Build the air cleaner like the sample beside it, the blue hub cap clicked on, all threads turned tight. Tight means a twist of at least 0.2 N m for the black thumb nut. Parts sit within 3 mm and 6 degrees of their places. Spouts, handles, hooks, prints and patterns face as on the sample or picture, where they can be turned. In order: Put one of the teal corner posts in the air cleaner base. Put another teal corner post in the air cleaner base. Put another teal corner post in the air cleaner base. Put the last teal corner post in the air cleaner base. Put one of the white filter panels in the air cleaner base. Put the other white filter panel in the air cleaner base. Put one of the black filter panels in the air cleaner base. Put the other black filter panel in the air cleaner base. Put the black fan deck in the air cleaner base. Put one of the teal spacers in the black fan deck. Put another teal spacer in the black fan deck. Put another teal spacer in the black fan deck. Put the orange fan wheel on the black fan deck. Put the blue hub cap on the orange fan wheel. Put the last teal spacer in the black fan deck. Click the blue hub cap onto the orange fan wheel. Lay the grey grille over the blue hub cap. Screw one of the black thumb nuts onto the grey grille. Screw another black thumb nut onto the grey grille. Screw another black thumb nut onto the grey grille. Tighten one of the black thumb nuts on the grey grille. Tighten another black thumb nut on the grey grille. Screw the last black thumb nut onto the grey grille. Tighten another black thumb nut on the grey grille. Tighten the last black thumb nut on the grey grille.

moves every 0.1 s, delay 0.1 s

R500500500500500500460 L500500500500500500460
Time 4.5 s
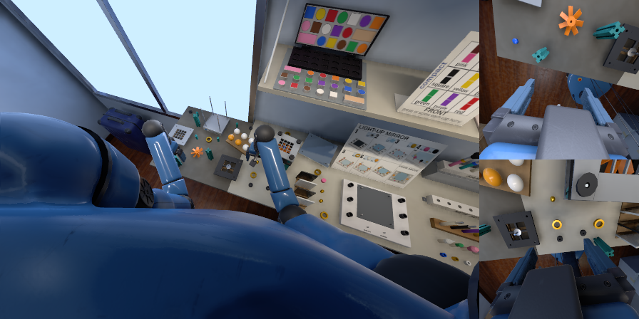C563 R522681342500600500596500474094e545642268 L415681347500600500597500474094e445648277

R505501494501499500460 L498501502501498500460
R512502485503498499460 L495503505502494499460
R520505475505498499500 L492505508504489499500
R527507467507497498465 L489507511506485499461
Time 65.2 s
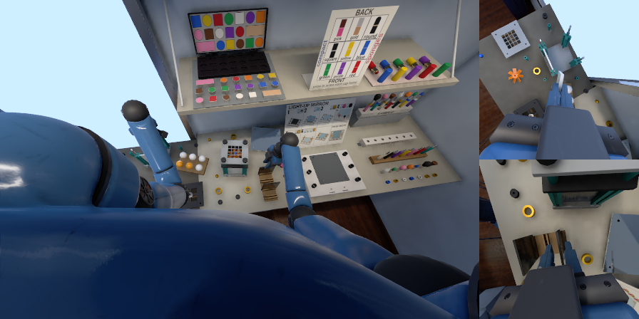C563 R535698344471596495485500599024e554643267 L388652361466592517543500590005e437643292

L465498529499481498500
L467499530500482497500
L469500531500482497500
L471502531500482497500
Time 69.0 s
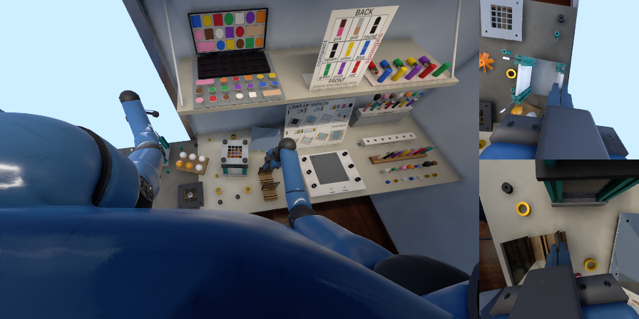C563 R534707344471595496484500599005e554643267 L362683386471596497492500600005e419623318

L500534500
L500530500
L500524500
L500516500
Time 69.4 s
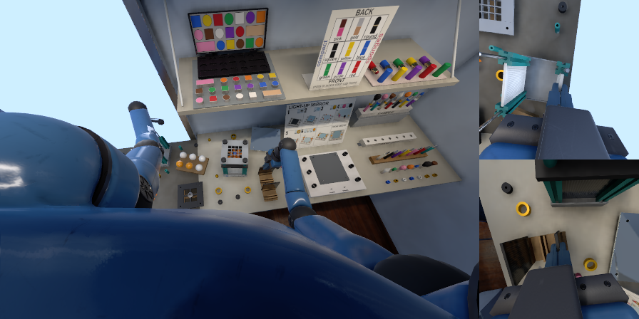C563 R535707344471595496484500599005e554643267 L362697385471596497492500600005e417620320

L501508500
L501503500
hold
hold
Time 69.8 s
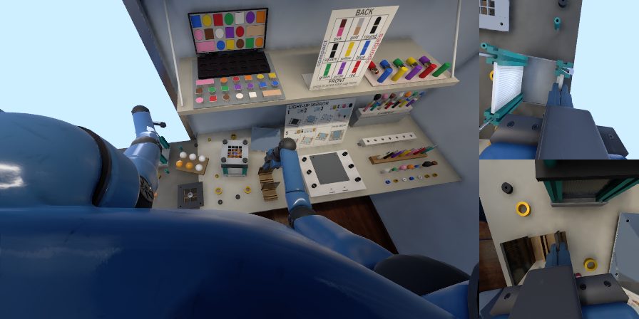C563 R534707344471595496484500599005e554643267 L362700386471596498492500600005e417619322

L500501499500500500516
hold
hold
hold
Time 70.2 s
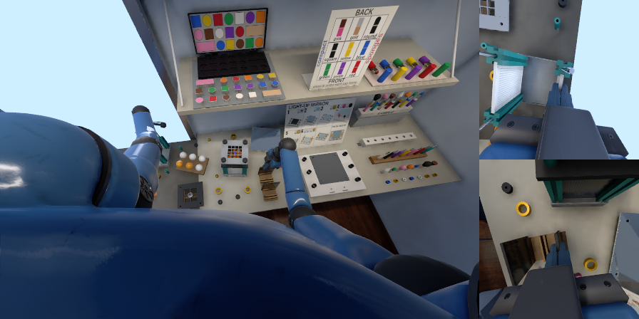C563 R534707344471595496484500599005e554643267 L362700386471596498492500600005e417619321

hold
hold
hold
L500499500
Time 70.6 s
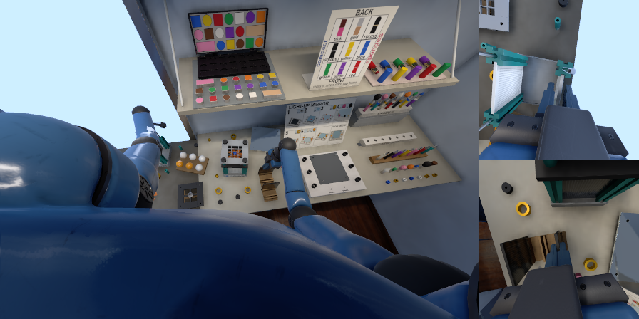C563 R535707344471595496484500599005e554643267 L362701385471596498492500600021e417619321

hold
hold
hold
R500495500 L500488500
R500489500 L500476499500501500503
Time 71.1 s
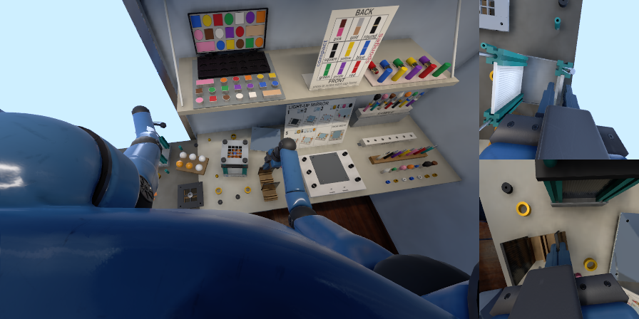C563 R534707344471595496484500599005e554643267 L362700385471596497492500600021e417620320

R500483499 L504471493500506500500
R500480499500501500500 L508471487500512500500
R504477499500506502500 L513470480500516500500
R508474498499511503500 L517468477500518500500
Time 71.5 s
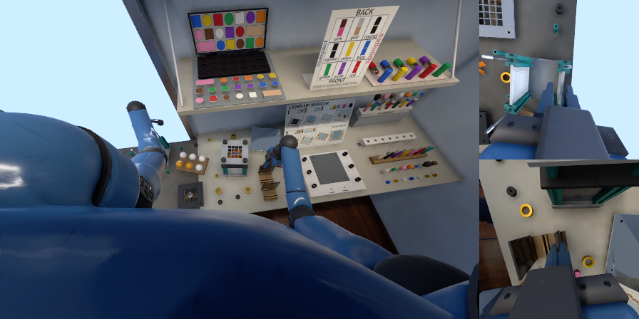C563 R535699344470595496486499599005e554643266 L364688382471596502504500600024e423630310

R510470497499515504500 L522469475500519500500
R511467496500517504500 L525472474499519500500
R511466495500518503500 L528477474499520500500
R510467494500519503500 L531480475499520500500
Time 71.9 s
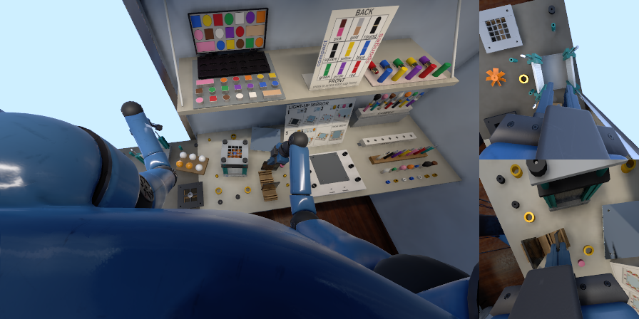C563 R539685343465594504510499599005e556645262 L374675371472596510532500595024e431640297

R509468490500519502500 L534483476500519500500
R509471485500518501500 L536486476500519500500
R510481478500518500500 L538490477499519500500
R513492471499519499500 L539492478499519500500
